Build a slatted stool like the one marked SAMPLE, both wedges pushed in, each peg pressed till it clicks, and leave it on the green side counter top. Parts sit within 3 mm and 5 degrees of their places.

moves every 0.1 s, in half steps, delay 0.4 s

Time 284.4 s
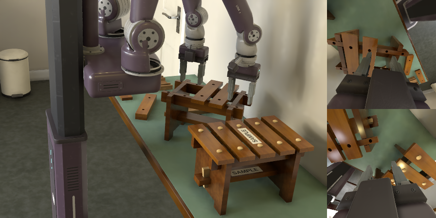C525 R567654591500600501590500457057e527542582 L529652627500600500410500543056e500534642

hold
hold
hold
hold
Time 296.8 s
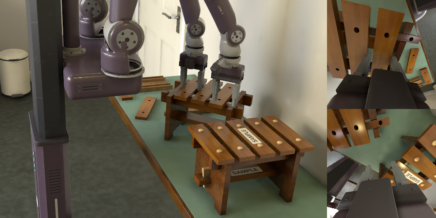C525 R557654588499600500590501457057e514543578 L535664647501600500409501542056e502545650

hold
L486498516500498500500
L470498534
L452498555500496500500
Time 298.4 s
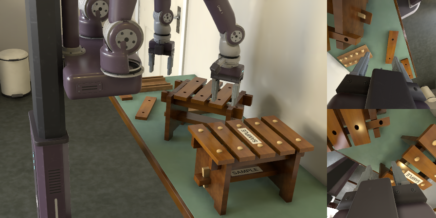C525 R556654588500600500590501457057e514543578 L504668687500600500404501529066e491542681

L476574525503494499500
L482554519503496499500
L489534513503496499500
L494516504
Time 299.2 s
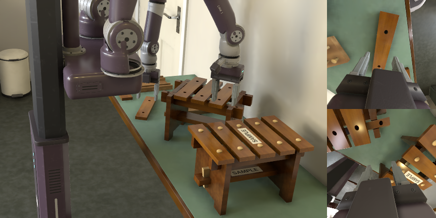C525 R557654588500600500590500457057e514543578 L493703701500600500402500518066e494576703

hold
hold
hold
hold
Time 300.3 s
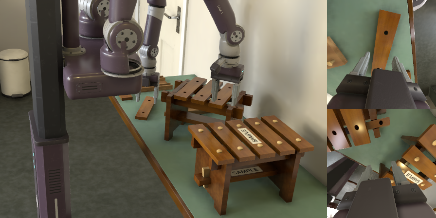C525 R556654588500600500590500457057e514543578 L492707701500600500402500518066e495580703

L498508499
hold
hold
L498498499500500500460
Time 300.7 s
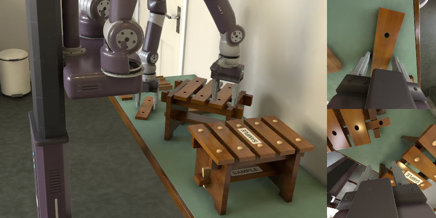C525 R557654588500600500590500457057e514543578 L493713701500600500402500518066e496586704

L498498499500500500460
L498498499500500500460
L501498498500500500490
L501496498500500500490
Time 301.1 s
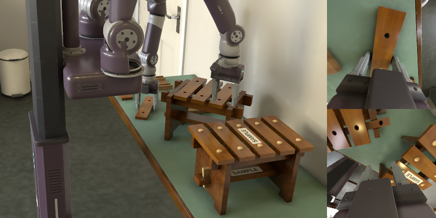C525 R557654588500600500590500457057e514543578 L492714701500600500402500518066e496587704

L498486499500500500490
L498476499
L498466499
L499460497
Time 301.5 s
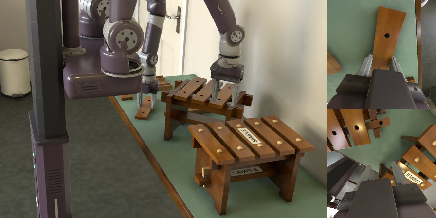C525 R556654588500600500590501457057e514543578 L493714701500600500402500518049e496587704

L498464499
L498474499
L498486499
hold
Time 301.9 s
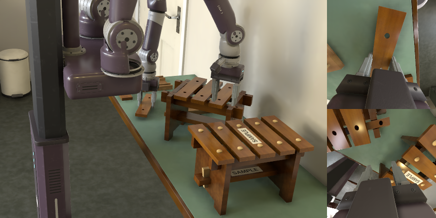C525 R557654588500600500590501457057e514543578 L492710701500600500402500518049e495583703

hold
hold
hold
L501496498
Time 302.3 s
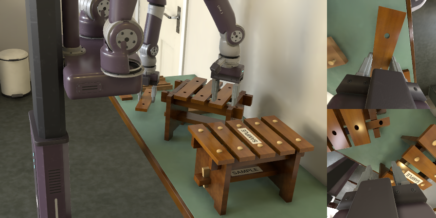C525 R556654588500600500590501457057e514543578 L492704701500600500402500518049e495577703

hold
hold
L499498497
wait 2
L503480493500502500500
L506460485500504500500
L511436476500506500500
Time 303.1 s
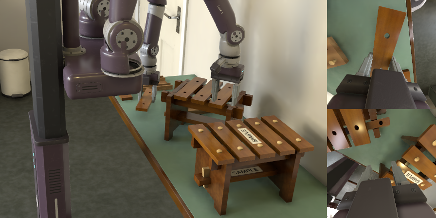C525 R557654588500600500590501457057e514543578 L493704701500600500402500518049e495577702

L515416471500508500500
L519398466500510500500
L521392461497510501500
L526394454497510501500
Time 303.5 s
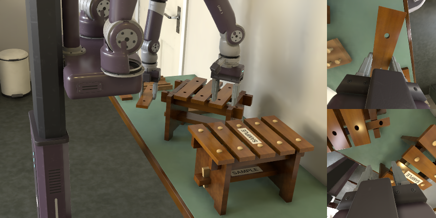C525 R557654588500600500590500457057e514543578 L494699699500600500402500520049e495573700

L530404447499512502500
L541430430499512502500
L552460413499512502500
L558482402498512499500
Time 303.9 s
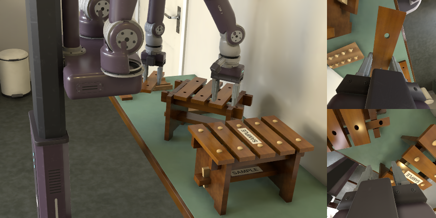C525 R557654588499600500590501457057e514543578 L498677691500600500404500527049e493553689

L558494402498510499500
L550500412498508499500
L540500427498508499500
L528498448
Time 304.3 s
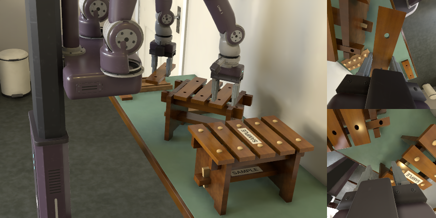C525 R556654588500600500590500457057e514543578 L508664675499600501406499535049e490540671

L519498466497502497500
L509498482
hold
hold
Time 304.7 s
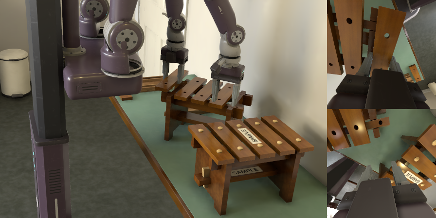C525 R557654588500600500590501457057e514543578 L518664657499600501409499541049e495541658

hold
hold
hold
hold
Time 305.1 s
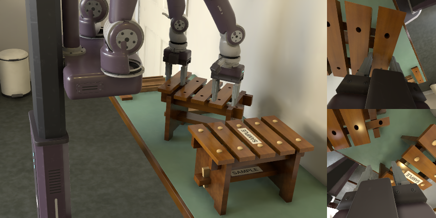C525 R557654588500600500590501457057e514543578 L520664654501600500409501541049e495541655

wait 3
L499504502
L499510504
L497512501500502500500
L497510501
L497508501
L497506501
L498502499
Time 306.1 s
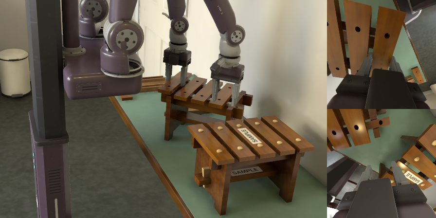C525 R557654588500600500590501457057e514543578 L520665654500600500409501541049e496542655

L498500499500500500510
L498498499500500500507
hold
hold
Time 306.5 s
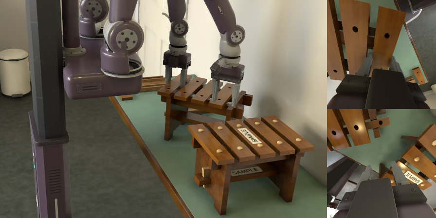C525 R557654588500600500590501457057e514543578 L520667654500600500409500542049e498544655

L497496501
L497484501
L497470501
L498464499
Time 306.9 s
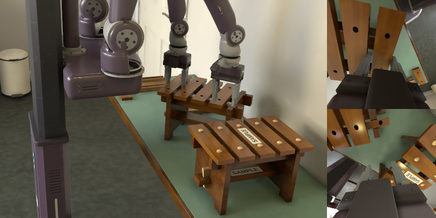C525 R557654588500600500590501457057e514543578 L520667654500600500409500542056e498544655

L498466499
L498480499
hold
hold
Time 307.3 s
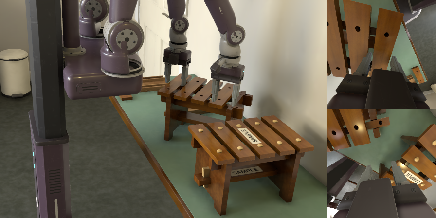C525 R557654588500600500590501457057e514543578 L520663654501600500409501542056e496541655

hold
L497498501
hold
L495498502
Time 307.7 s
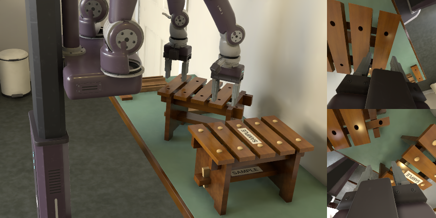C525 R557654588500600500590501457057e514543578 L520660654500600500409501542056e493538655

hold
hold
L500498500
hold
L492498510500498500500
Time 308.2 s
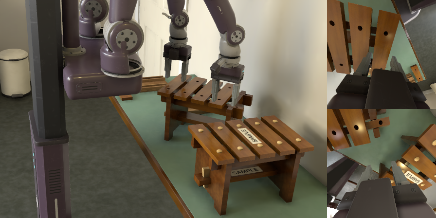C525 R557654588500600500590501457057e514543578 L520660654500600500409500542056e493538655

L479498527502494501500
L466498551502490501500
L451498576500486500500
L440500593500482500500
L432500603500480500500
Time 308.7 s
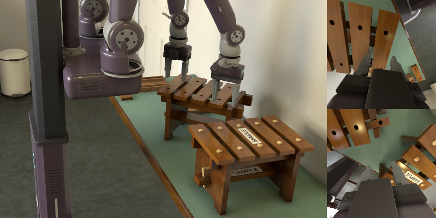C525 R557654588500600500590501457057e514543578 L520660655500600500409500542056e492538656

L430498608502480501503
L429498610502478501500
L430498608501478503500
L430500608502478501500
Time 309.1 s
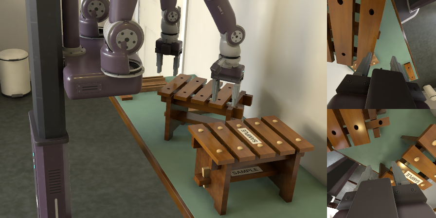C525 R557654588500600500590501457057e514543578 L510660670500600500405500532056e489536666

L430506608504478501500
L430518608503478503500
L435534606503478503500
L440554599502476501500
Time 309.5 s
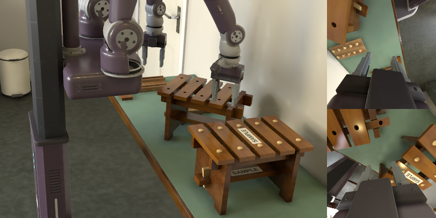C525 R557654588500600500590501457057e514543578 L496660694501600499401501517059e480536683

L443572590502476501500
L447586579504478501500
L452594572504478501500
L456598567504478501500
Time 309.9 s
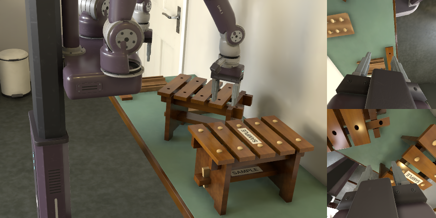C525 R556654588500600500590501457057e514543578 L482664717500600499400500500059e470540700

L461592560504480501500
L466578551504484501500
L472560541502488501500
L479542527502490501500
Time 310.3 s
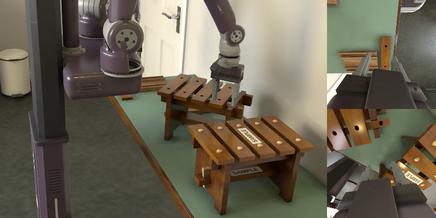C525 R557654588500600500590500457057e514543578 L471682735500600499401500483059e464558718

L487524517
hold
hold
hold
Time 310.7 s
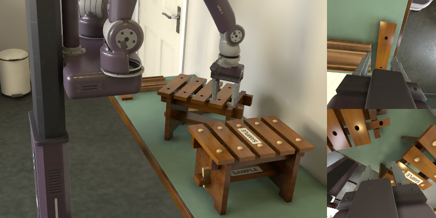C525 R556654588500600500590500457057e514543578 L464699746500600499404500471059e459575727

hold
hold
L500498496
hold
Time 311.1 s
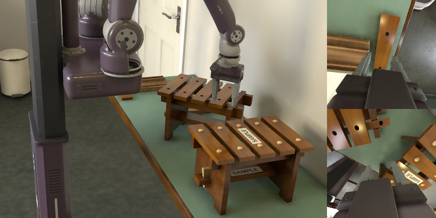C525 R556654588500600500590500457057e514543578 L462703749500600499405499469059e458579728

L501498496
hold
L499498497
hold
hold
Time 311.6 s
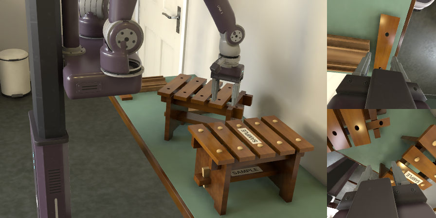C525 R556654588500600500590500457057e514543578 L463703748500600500405499469059e458579728

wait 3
L494512500501498498507
L489528500
L490534498
L494534498502500501500
L496526499
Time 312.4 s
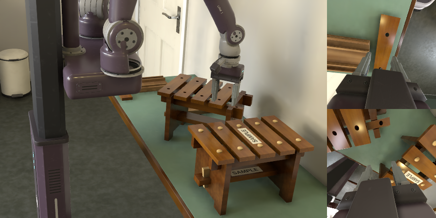C525 R556654588500600500590500457057e514543578 L463703748500600500405499469059e458579728

L499518497
L499512497
L499508497
hold
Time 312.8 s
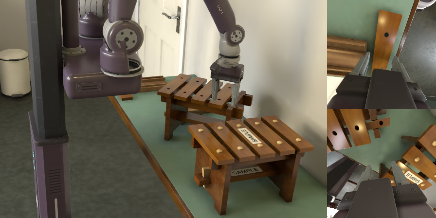C525 R556654588500600500590500457057e514543578 L461710749500600500405500468066e457586730

hold
L499498497500500500460
L499498497500500500460
L499498497500500500460
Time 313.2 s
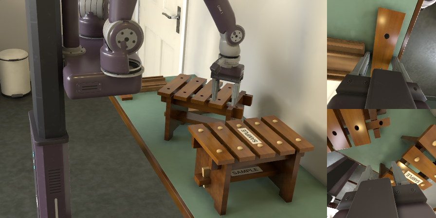C525 R556654588500600500590500457057e514543578 L461714749500600500405500468066e457589730

L499496497500500500490
L499496497500500500490
L500486500500500500490
L500474500
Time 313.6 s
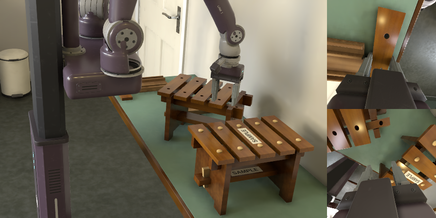C525 R556654588500600500590500457057e514543578 L461714749500600500405500468049e457589730

L499464497
L498460495
L499462497
L499472497
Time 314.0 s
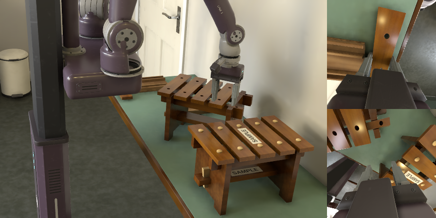C525 R556654588500600500590500457057e514543578 L461712749500600500405500468049e457589730

L499484497
hold
hold
hold
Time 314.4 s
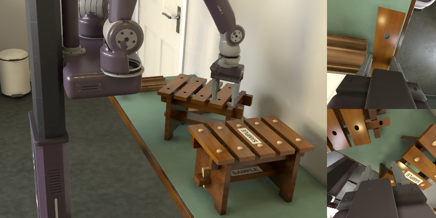C525 R556654588500600500590500457057e514543578 L461705749500600500405500468049e457581729

L499480497
L499464497
L499462497
L499468497
L500480500
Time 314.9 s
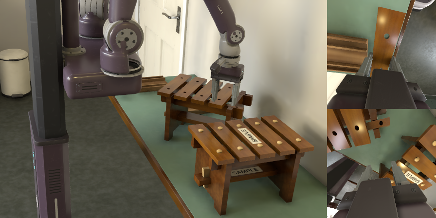C525 R556654588500600500590500457057e514543578 L461704749500600500405500468049e457580729

hold
L499498497
hold
hold
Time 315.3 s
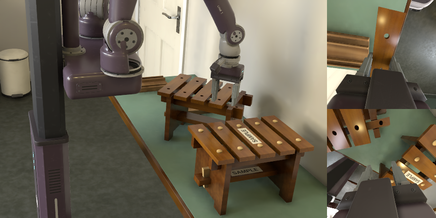C525 R556654588500600500590500457057e514543578 L461697749500600500405500468049e457573727

hold
B504498500
B515491500
B528484500
B537479500
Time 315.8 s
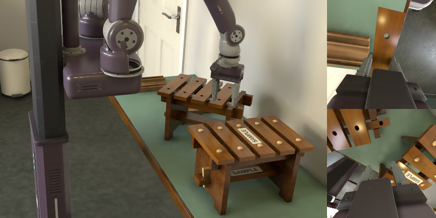C525 R556654588500600500590500457057e514543578 L461696749500600500405500468049e457573727

B537478500
B530482501
B517490500
hold
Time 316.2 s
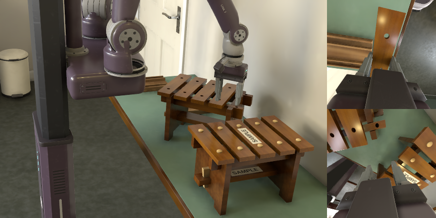C525 R561653587500600500590500457057e521543576 L466696747501600500405501468049e464573726

hold
hold
hold
hold
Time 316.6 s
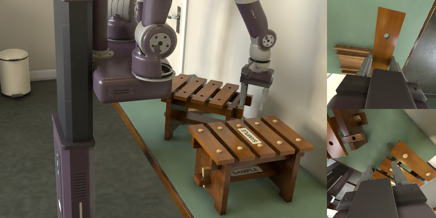C525 R580655584499600500590501457057e535542574 L484696744499600500405499468049e478573723

hold
hold
hold
hold
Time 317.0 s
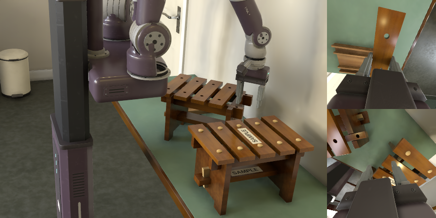C525 R577654584500600500590500457057e535543574 L481696745500600500405500468049e478573723

R486500493 L499478497500502500500
R473500486 L501454498500504500500
R455500477 L501426498500508500500
R440500473 L500406496500510500500
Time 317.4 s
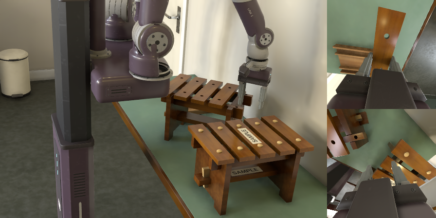C525 R577654584500600500590500457057e535543574 L482696745500600500405500468049e478573723

R437498474 L504390489500514500500
R444498477 L515386478498516499500
R460500481 L536400456498516499500
R475500486 L554422435498518499500
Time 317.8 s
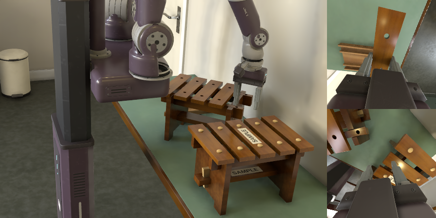C525 R572654582500600500590500457057e531541572 L482688745500600500404500471049e477565720

R488500491 L567450418497518501500
R495500496500500500500 L575474408497516501500
L576490405498514499500
L577498403499514497500
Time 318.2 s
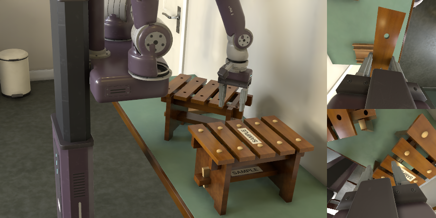C525 R560654578500600500590500457057e524538570 L486665740500600501402500482049e478546709

L577498403499514497500
Re519490505 L577498403498514499500e527496467
L577500403496514499500
L580500404498514499500
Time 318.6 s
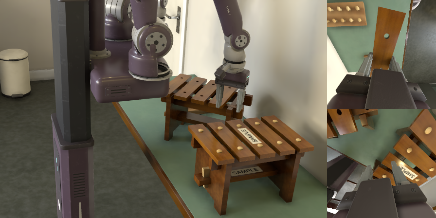C525 R559654577500600500590500457057e523537570 L501658721499600501400499494049e488538696

L579500403498514499500
L576498405499514497500
L576498405497514497500
L576498405496512499500
